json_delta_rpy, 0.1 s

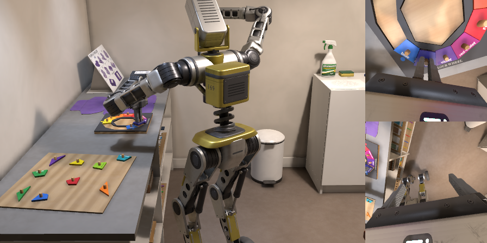R 394 -249 355, 0 0 -100, 0 -100 0, 110. L 439 181 49, 0 0 -100, 32 -95 0, 11. Base. Camera -1405 1116 794, 78 -51 -35, -56 -83 -3

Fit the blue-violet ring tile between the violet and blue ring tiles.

{"left": {"position": {"x": 0.0, "y": -0.2, "z": -1.2}, "grip": 0.00}}
